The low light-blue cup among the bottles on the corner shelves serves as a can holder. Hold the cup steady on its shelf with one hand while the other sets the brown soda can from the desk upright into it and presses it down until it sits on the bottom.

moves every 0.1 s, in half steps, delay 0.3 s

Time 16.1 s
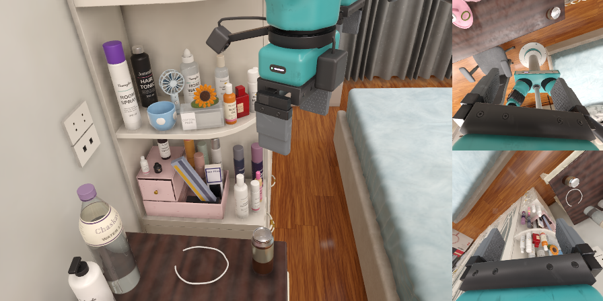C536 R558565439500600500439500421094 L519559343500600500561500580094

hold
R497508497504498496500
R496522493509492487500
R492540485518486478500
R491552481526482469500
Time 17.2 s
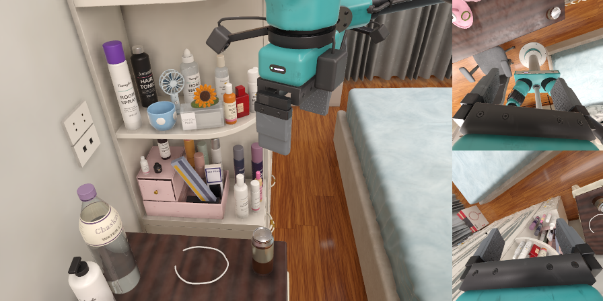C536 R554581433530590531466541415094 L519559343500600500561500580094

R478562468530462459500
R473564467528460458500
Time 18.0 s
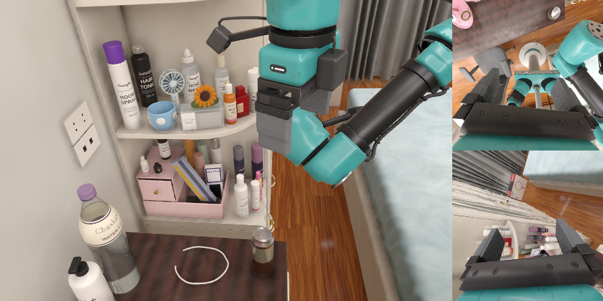C536 R543609419535539585548570447094 L519559343500600500561500580094

R469566454520452464500
R467566453519452465500
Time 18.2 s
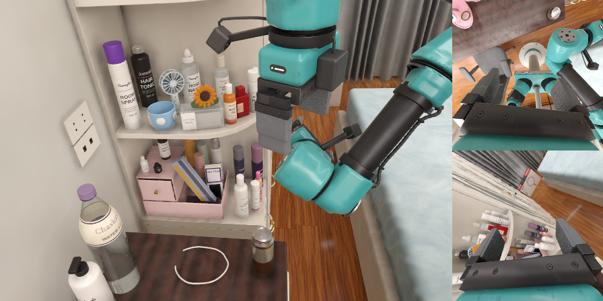C536 R541614415528530591562567459094 L519559343500600500561500580094

R467568450519450465500
R468570446516448465500
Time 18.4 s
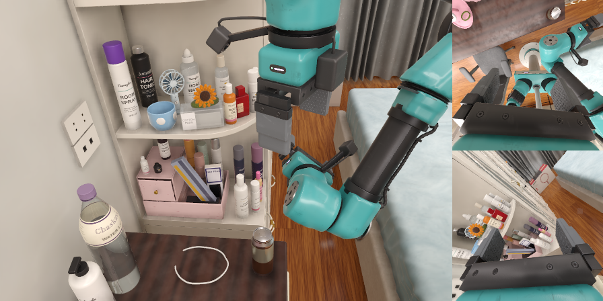C536 R537621410515519597576560476094 L519559343500600500561500580094

R471570446514448467500
R473572444514448467500
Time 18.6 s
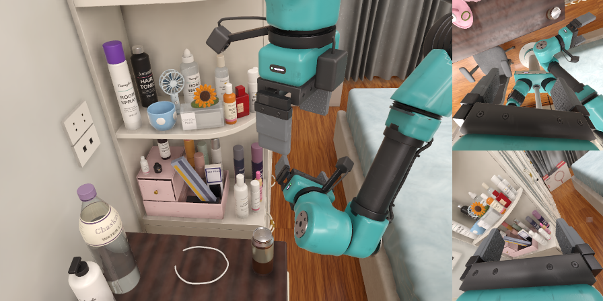C536 R534629405499511599586550495094 L519559343500600500561500580094

R474572446513448468500
R475576441510446469500
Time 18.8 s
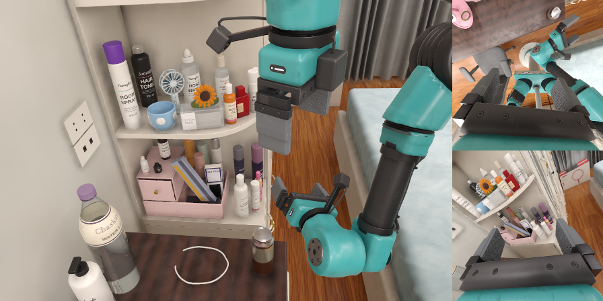C536 R530636399481506598591538515094 L519559343500600500561500580094

R478568444509450473500
R483558454506458479500
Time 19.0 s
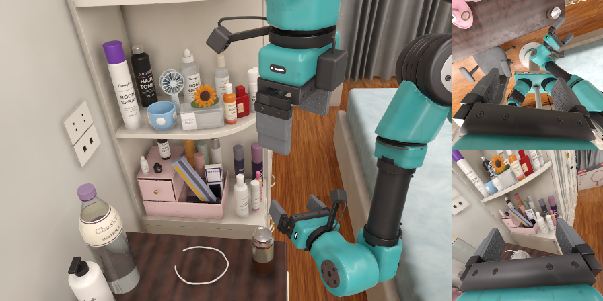C536 R527646391459504591589522540094 L519559343500600500561500580094

R489542468504470484500
R492528479502480489500
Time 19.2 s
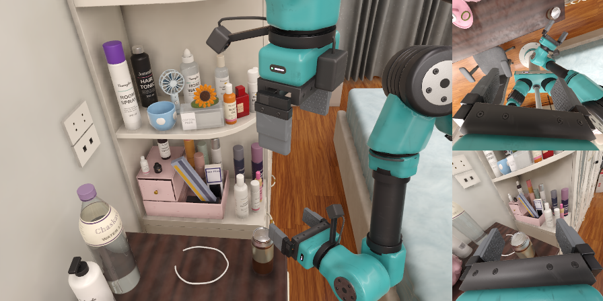C536 R524654385442507581581510557094 L519559343500600500561500580094

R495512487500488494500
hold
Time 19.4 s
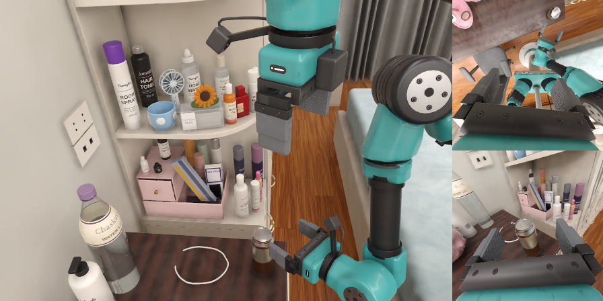C536 R523659381434509574575504566094 L519559343500600500561500580094

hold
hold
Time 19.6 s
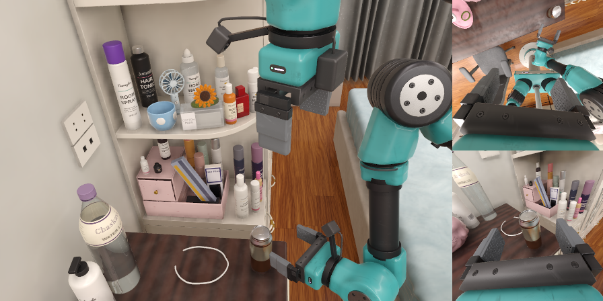C536 R522662378428512568568500573094 L519559343500600500561500580094

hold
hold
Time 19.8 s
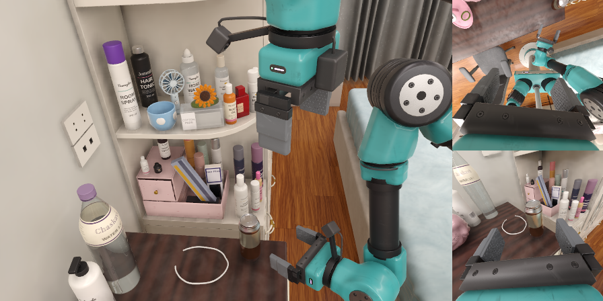C536 R522662377427512567568500574094 L519559343500600500561500580094

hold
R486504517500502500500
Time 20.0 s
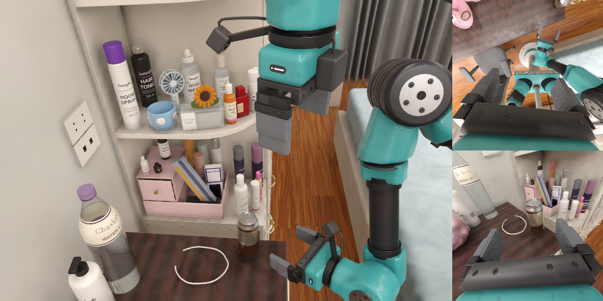C536 R522662377427512567568500574094 L519559343500600500561500580094

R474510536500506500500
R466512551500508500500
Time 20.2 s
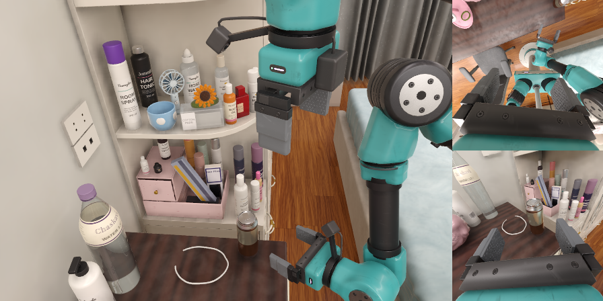C536 R522662377427512567568500574094 L519559343500600500561500580094

R465510549500508500500
R470508541500506500500
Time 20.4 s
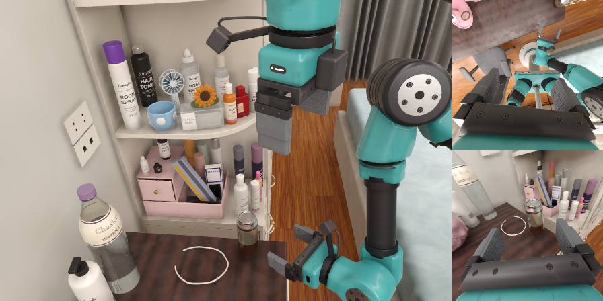C536 R520663380428512568569500573094 L519559343500600500561500580094

R480506530500504500500
R491504516
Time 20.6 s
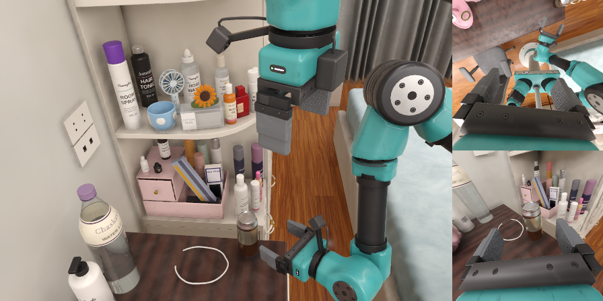C536 R518664384429512570570500571094 L519559343500600500561500580094

hold
hold
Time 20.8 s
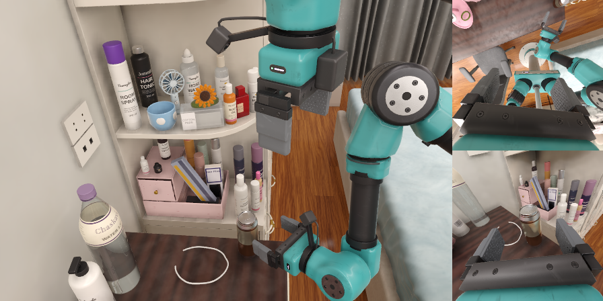C536 R514665389431512572572500569094 L519559343500600500561500580094

R486506517500500500497
R471512534500500500494
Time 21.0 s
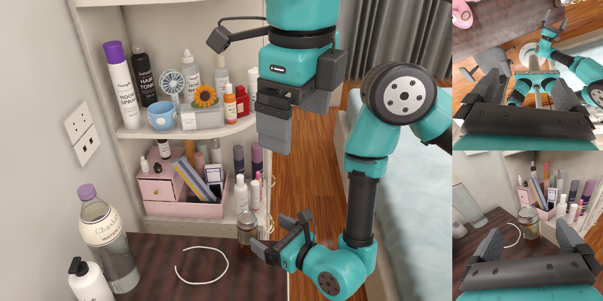C536 R513665391432512572573500569094 L519559343500600500561500580094

R463516542
R463516542500500500497
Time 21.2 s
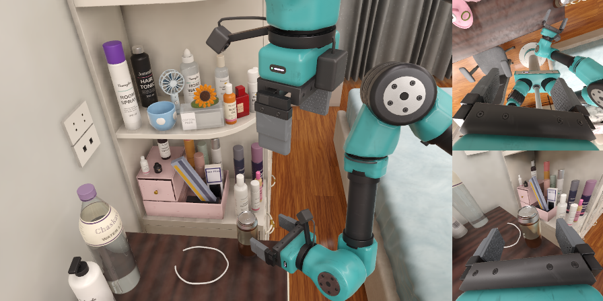C536 R513666391432512572573500569093 L519559343500600500561500580094

R465514541
R467510538500500500497
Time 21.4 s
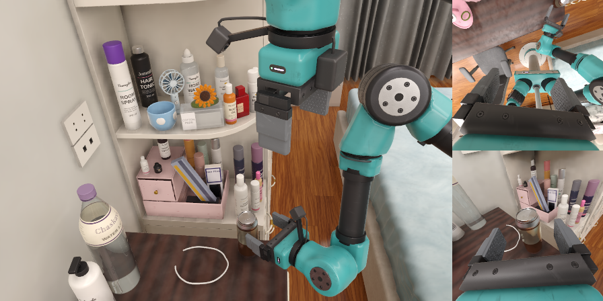C536 R510667395432512572573500569088 L519559343500600500561500580094

R471504531
R477504525
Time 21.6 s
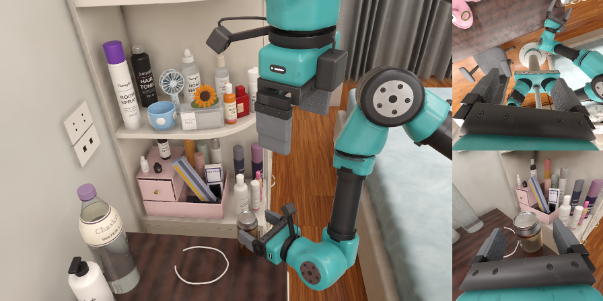C536 R505669400432512572573500568085 L519559343500600500561500580094

R488502513
hold
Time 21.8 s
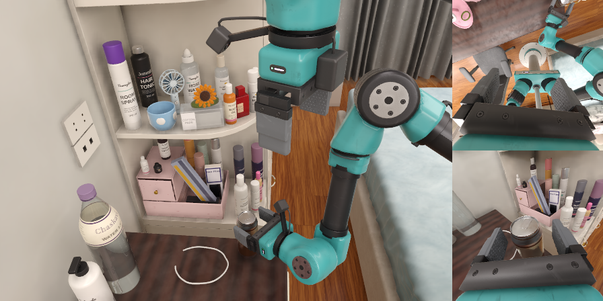C536 R501670404432512573573500568082 L519559343500600500561500580094

R500500500
R500500500500500500460
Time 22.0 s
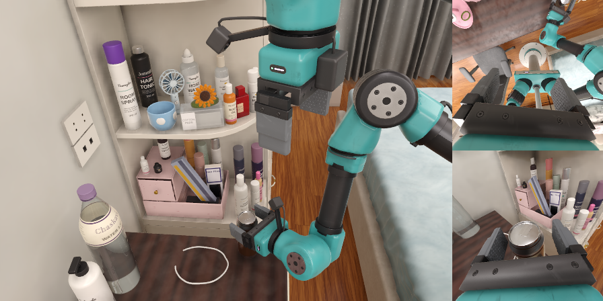C536 R499670407432512572573500568082 L519559343500600500561500580094

R500500500500500500460
R500500500500500500460
R500500500500500500460
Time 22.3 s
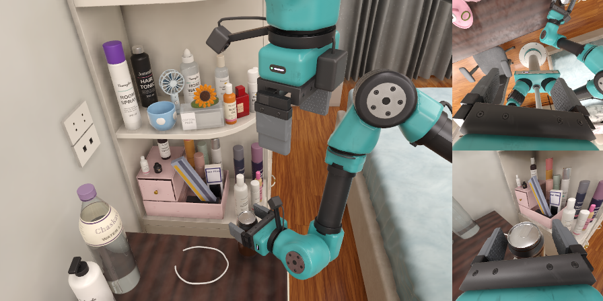C536 R499670407432512572573500568082 L519559343500600500561500580094

R500500500500500500460
R500500500500500500460
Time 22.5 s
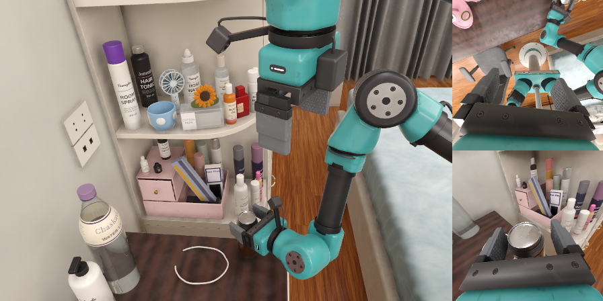C536 R499670407432512572573500568073 L519559343500600500561500580094

R500500500500500500490
R500500500500500500490
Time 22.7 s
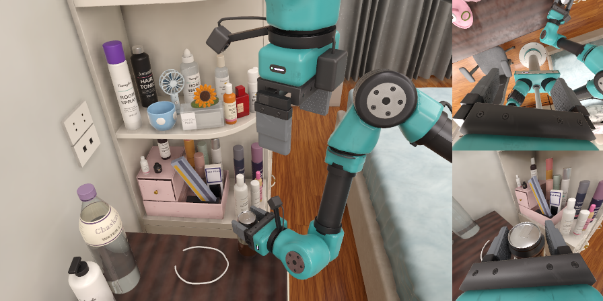C536 R499670407432512572573500568060 L519559343500600500561500580094

R500500500500500500490
hold
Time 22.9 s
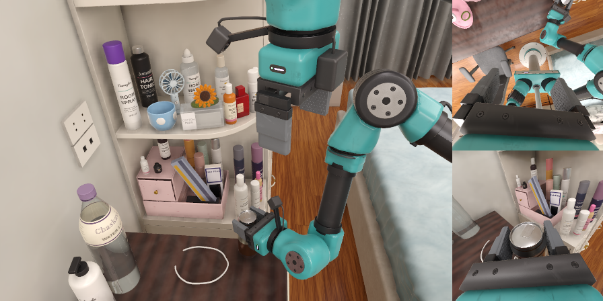C536 R499670407432512572573500568055 L519559343500600500561500580094

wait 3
R500474500 L484514515504500504500
R499442501 L464530532510502507500
R495408509 L445548550517502511500
R485386516500498500500 L429560562523502516500
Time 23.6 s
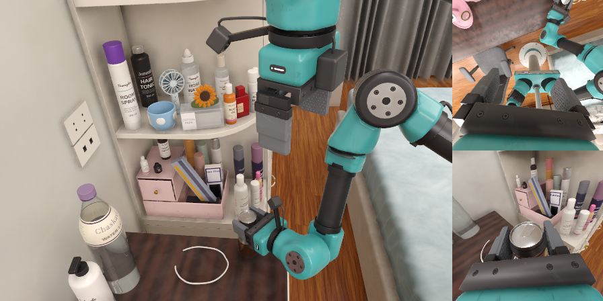C536 R499670407432512572573500568055 L518560344500600500561500580094

R476378529500496500500 L418570568523502519500
R466376539500496500500 L409574571526504522500
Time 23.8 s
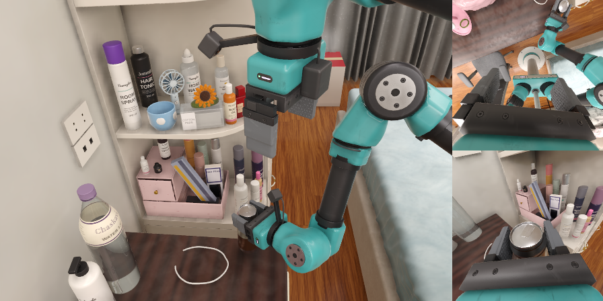C536 R499664407432512572573500568055 L515563347498600503561499579094

R461378545500496500500 L406576571528506523500
R459378547500494500500 L405576567529506524500
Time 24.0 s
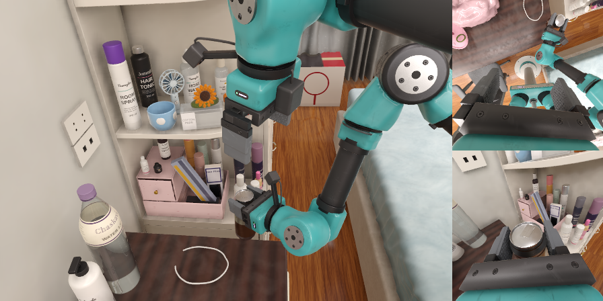C536 R497653409432512572573500569055 L508569353492599512562496579094

R461384548500494500500 L406576563528504526500
R457380550501494501500 L406580563531506529500
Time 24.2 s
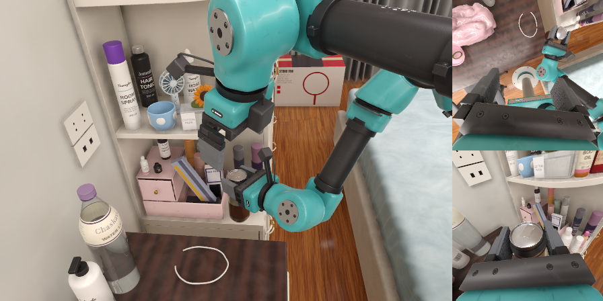C536 R493636414431513571571500570055 L495579363483596523564492577094

R457380550501494501500 L409580566534508531500
R459382550500494500500 L416576570535510533500
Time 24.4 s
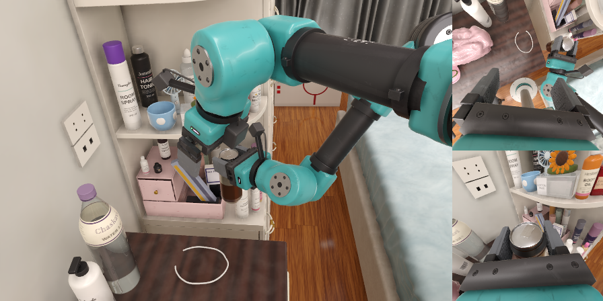C536 R488623419429513569570500572055 L485587370476591533566490574094

R457382553 L427576582538514535500
R451390556500496500500 L442570591541518541500
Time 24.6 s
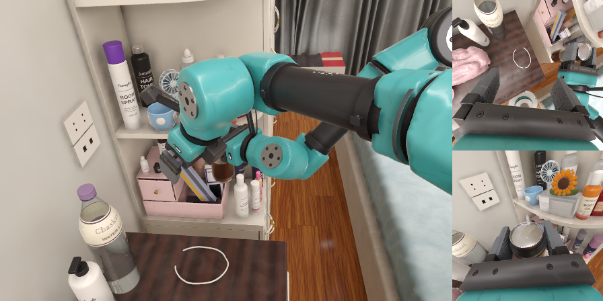C536 R483610425428512568568500573055 L475596377468584544569489571094

R440414564501496501500 L462562593543520542500
R432438576500496503500 L481554591545520542500
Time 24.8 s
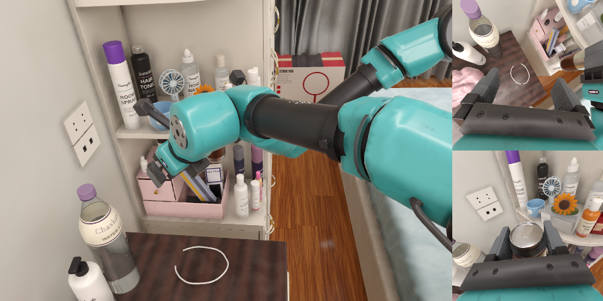C536 R479597430426513567567500574055 L467604385461573555573489567094

R425472581 L493548587547518541500
R424492585 L499542586547518538500
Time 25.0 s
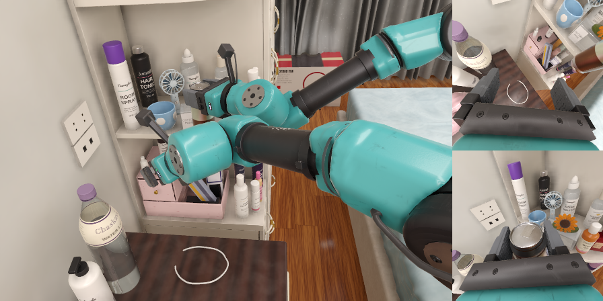C536 R475589435426513566566500575055 L462610393456562565578490562094

R422506583501500501500 L496534595541514532500
R427510582504500504500 L490526602535508527500
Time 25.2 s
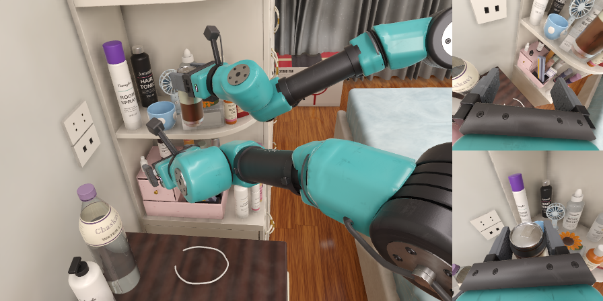C536 R467581443425512565565500576055 L460616403454543577584493554094

R439512569506500505500 L483518604523502519500
R448510558506500508500 L475512603513498512500
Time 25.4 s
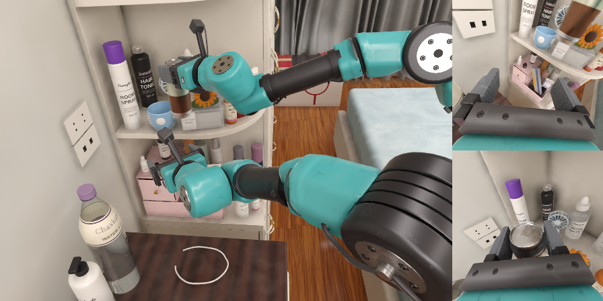C536 R457580454424512564565500576055 L460621415455519587589497546094

R461508545509500511500 L477502601509494505500
R470510535510500512500 L481500594504494501500
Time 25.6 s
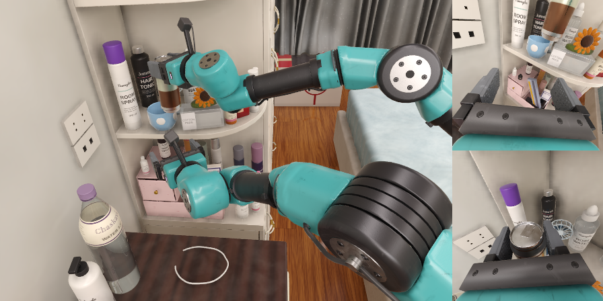C536 R450581463424510564565500576055 L458624426456505589590500544094

R484506520507502510500 L491498574503494500500
L493500548
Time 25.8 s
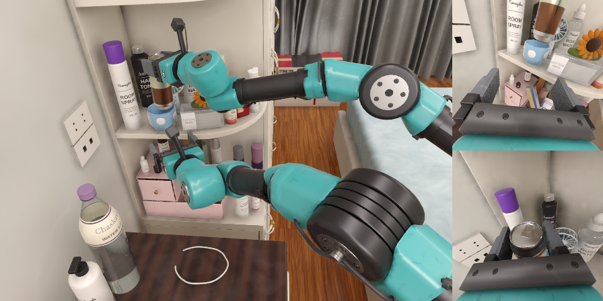C536 R446581467424507564565500576055 L456625434455501589589501545094

R500498497501500501500 L499496524
R500502500
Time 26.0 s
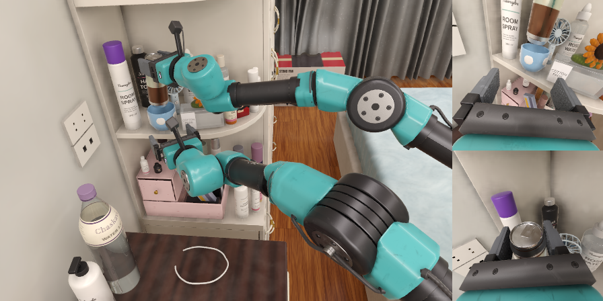C536 R442582472424500565565500576055 L453625447453499588588501547094

hold
hold
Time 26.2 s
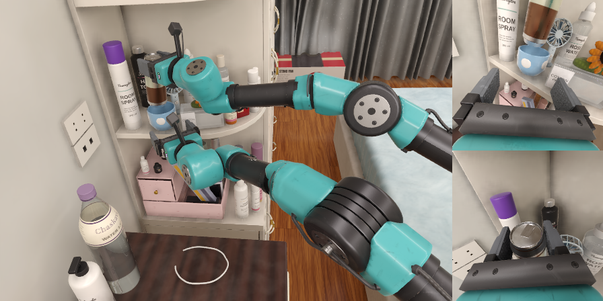C536 R442582472424499565565500576055 L453625451452499588588500548094

R500514506497498494500 L501500517500500500494
R500530511494496492500 L501498534
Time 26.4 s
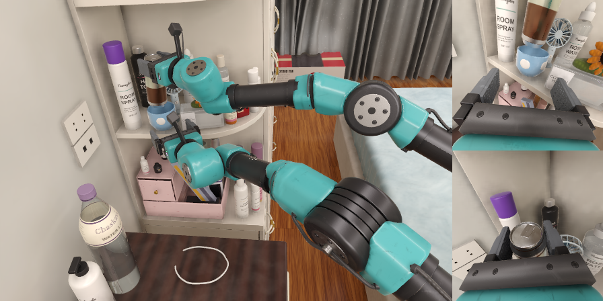C536 R442583472424499565565500576055 L453625451452499587587500548094

R499538513494498492500 L497500538
R497540506494500495500 L490498531
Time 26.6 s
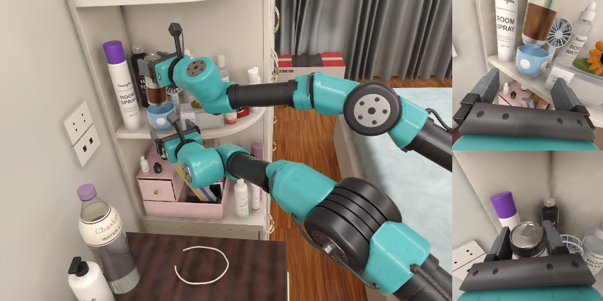C536 R442583472424500565565500576055 L453624451452499587587500548094

R497536497496500496500 L484500529
R501524493497500497500 L487500523
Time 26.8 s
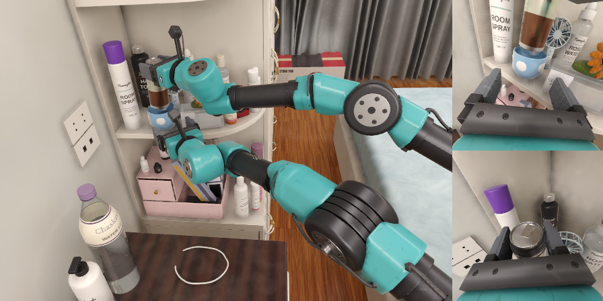C536 R442587473423504564564500577055 L453624456452499588588500548088

R507512487498500496500
R509504481498500496500
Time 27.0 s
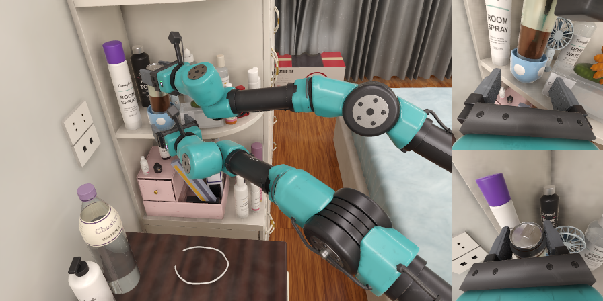C536 R441591473423507564564500577055 L452624459452499588588500548088

R510498477497500497500
R509498478
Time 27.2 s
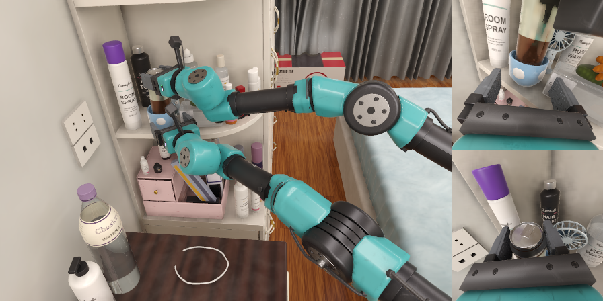C536 R441594473423508564564500577055 L451625461452499588588500548088

R509498478499500499500
R509500478
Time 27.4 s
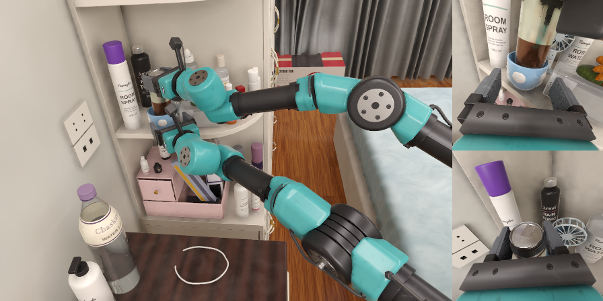C536 R443594470423509563564499577055 L451624461452499588588500548088

R508500480497500497500
R508498483
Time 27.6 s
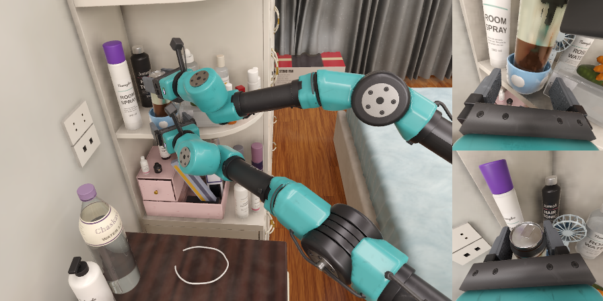C536 R444594468423510564564500577055 L450624461452499588588500548088

R504498487
R501500496
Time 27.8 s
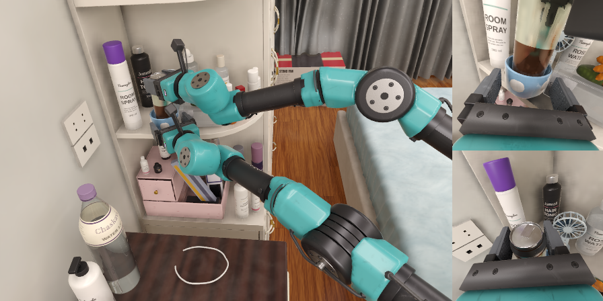C536 R445594466423511563564500577055 L451624461452499588588500548088

hold
hold
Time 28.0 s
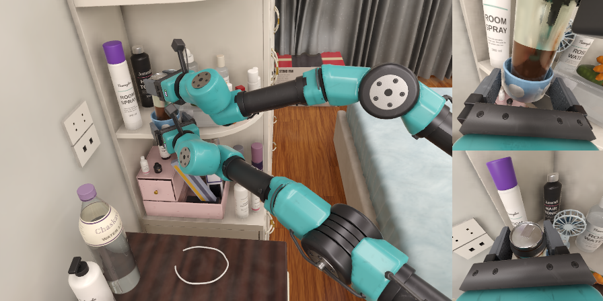C536 R445594464424512563564500577055 L451624461452499588588500548088

hold
L500500500500500500483
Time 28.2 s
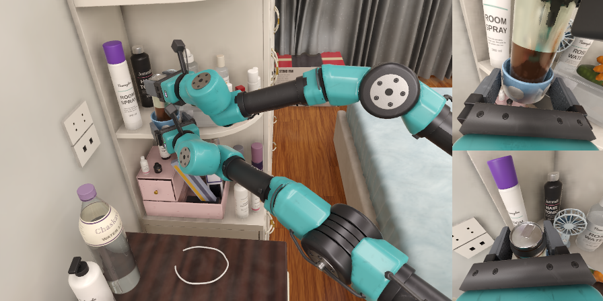C536 R445594464424512563564500577055 L451624461452499588588500548088

hold
hold
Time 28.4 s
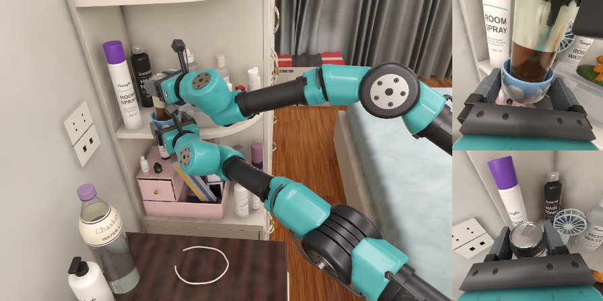C536 R445594464424512563564500577055 L451624461452499588588500548088

hold
hold
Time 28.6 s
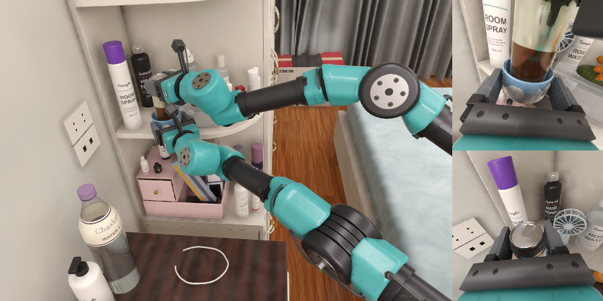C536 R445594464424512563564500577055 L450624461452499587588500548080

hold
R497486503
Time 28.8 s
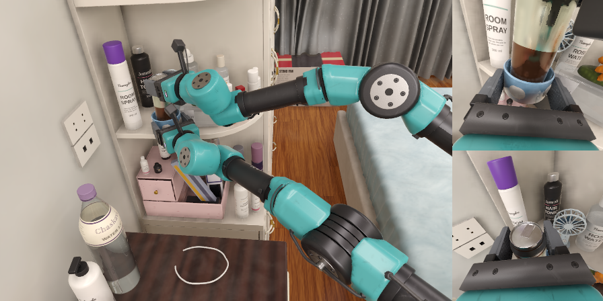C536 R445594464424512563564500577055 L450624461452499587588500548079

R497472506
R497466506
R496466507
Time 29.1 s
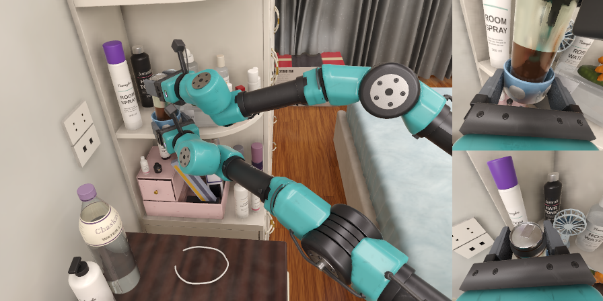C536 R445594464424512563564500577055 L450624461452499587587500548079

R496470507
R497478506
